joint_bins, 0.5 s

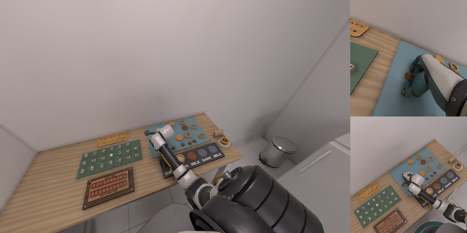R joints 13 9 95 0 -68 36, 528 -294 7, 12 21 -97, 87 -50 0, 23, tips 16 20 106, 17 73 107, 6 43 74, -10 40 65, -21 39 59. Torso joints 399. Base. Camera 62 -59 661, 58 -49 -65, -64 -77 1

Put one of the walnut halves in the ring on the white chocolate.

128 128 128 128 128 128 39 129 131 128 129 124 128 128 128 129 128 128 129 128 128 129 128 128 128 128
